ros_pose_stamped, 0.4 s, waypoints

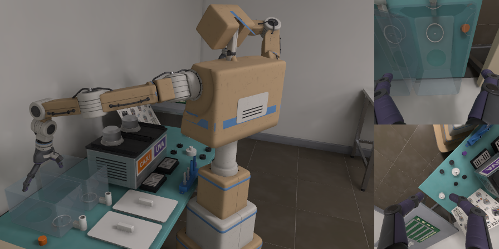R 349 -328 475, 9 -2 -100, 30 95 1, 52, tips 0 -35 146, 0 34 146. L 337 696 204, 15 9 -98, -50 87 0, 126, tips 0 94 133, 0 -94 134. Base. Camera -820 947 868, 70 -61 -37, -64 -76 3
right_pose: {position: {x: 0.3494, y: -0.3278, z: 0.4748}, orientation: {x: 0.151, y: 0.988, z: -0.004, w: 0.045}}
right_gripper: {position: 0.0518}
right_thumb: {thumb_x: 0.0000, thumb_y: -0.0346, thumb_z: 0.1457}
right_index: {index_x: 0.0000, index_y: 0.0338, index_z: 0.1464}
left_pose: {position: {x: 0.3374, y: 0.6962, z: 0.2037}, orientation: {x: -0.257, y: 0.963, z: 0.023, w: 0.084}}
left_gripper: {position: 0.1261}
left_thumb: {thumb_x: 0.0000, thumb_y: 0.0944, thumb_z: 0.1330}
left_index: {index_x: 0.0000, index_y: -0.0939, index_z: 0.1339}
base: {forward: 0.0000, left: 0.0000, turn_left: 0.000}

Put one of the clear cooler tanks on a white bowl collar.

right_pose: {position: {x: 0.3497, y: -0.3276, z: 0.4747}, orientation: {x: 0.151, y: 0.988, z: -0.004, w: 0.045}}
right_thumb: {thumb_x: 0.0000, thumb_y: -0.0347, thumb_z: 0.1458}
right_index: {index_x: 0.0000, index_y: 0.0340, index_z: 0.1464}
left_pose: {position: {x: 0.3380, y: 0.6961, z: 0.1553}, orientation: {x: -0.257, y: 0.963, z: 0.019, w: 0.085}}
left_thumb: {thumb_x: 0.0000, thumb_y: 0.0937, thumb_z: 0.1335}
left_index: {index_x: 0.0000, index_y: -0.0932, index_z: 0.1340}
base: {forward: -0.0001, left: 0.0002, turn_left: 0.001}
